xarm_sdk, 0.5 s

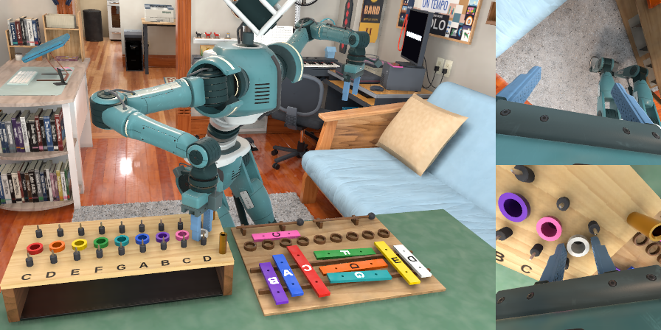R 233 -519 120, 0 0 -100, -5 100 0, 39. L 283 387 294, 0 0 -100, 0 -100 0, 110. Base. Camera 755 -1245 704, -44 80 -41, 86 51 6
right.set_servo_cartesian([233.4, -518.7, 119.7, -179.9, -0.3, -177.0])
right.set_gripper_position(303)
left.set_servo_cartesian([282.5, 386.8, 293.9, 180.0, 0.0, 0.0])
left.set_gripper_position(850)
base.move(0.0, 0.0, 0.0)

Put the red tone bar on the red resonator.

right.set_servo_cartesian([245.1, -512.6, 160.9, -179.8, -0.2, -180.0])
base.move(-0.1, 0.0, 0.0)
